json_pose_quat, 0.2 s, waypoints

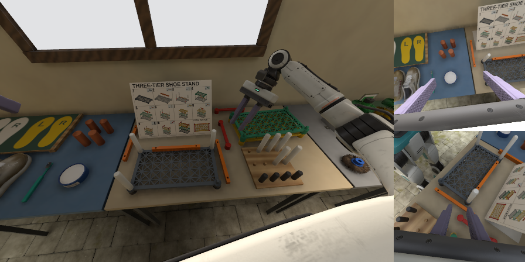R 490 -288 196, -16 48 -86, 95 31 0, 40. L 479 368 419, 41 -7 -91, -18 -98 0, 128. Base. Head -15 47. Camera 147 -21 584, 66 -18 -73, -26 -97 0
{"right": {"position": [0.490, -0.288, 0.196], "rotation": [0.211, -0.566, -0.782, -0.153], "gripper": 0.040}, "left": {"position": [0.479, 0.368, 0.419], "rotation": [0.018, 0.973, -0.086, 0.215], "gripper": 0.128}, "base": [0.000, 0.000, 0.000], "head": [-0.260, 0.820]}

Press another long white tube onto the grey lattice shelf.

{"right": {"position": [0.476, -0.334, 0.191], "rotation": [0.209, -0.565, -0.783, -0.151]}}
